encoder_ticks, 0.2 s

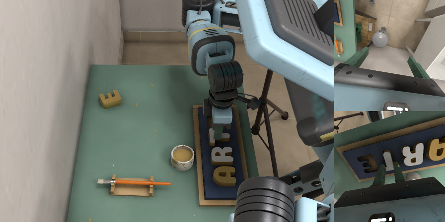R joints 121 26 -86 130 -90 94 -75, 349 -66 53, -1 0 -100, 2 100 0, 23. L joints 35 123 19 94 125 -105 14, 395 477 330, 0 0 -100, 0 100 0, 110. Torso joints 300. Base. Camera 525 749 1016, -3 -68 -73, -100 2 2
3425,2342,1070,3524,1026,3116,1197,23,2448,3444,2267,3122,3475,855,2213,110,300,0,0,2048

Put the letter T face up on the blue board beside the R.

3417,2342,1062,3524,1014,3112,1196,8,2448,3444,2267,3122,3475,855,2213,110,300,0,0,2048
